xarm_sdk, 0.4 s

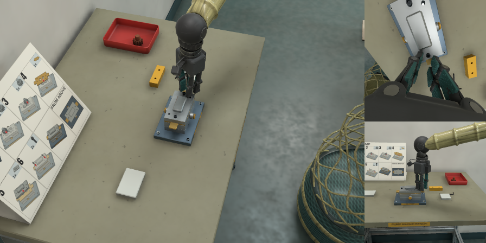R 821 20 98, 0 -1 -100, 54 -84 1, 22. Camera 930 1039 1132, -5 -65 -76, -100 8 0
arm.set_servo_cartesian([820.9, 19.5, 98.1, 179.5, 0.0, 32.8])
arm.set_gripper_position(166)

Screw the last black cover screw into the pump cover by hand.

arm.set_servo_cartesian([835.3, 10.0, 97.8, 179.8, 0.2, 80.9])
arm.set_gripper_position(106)
